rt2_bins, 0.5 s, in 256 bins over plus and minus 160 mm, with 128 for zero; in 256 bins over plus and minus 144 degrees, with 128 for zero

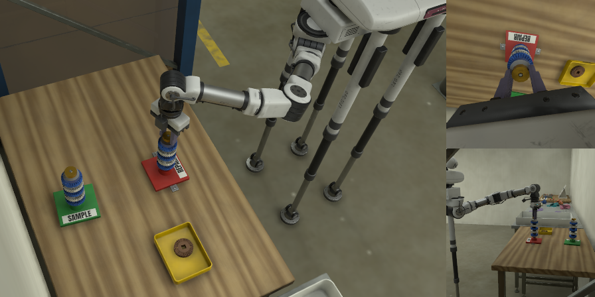R 826 118 197, 0 0 -100, -33 94 0, 33. Camera 1291 928 1457, -38 -45 -81, -86 49 14

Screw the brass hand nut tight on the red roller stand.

0 128 128 128 128 128 103 144
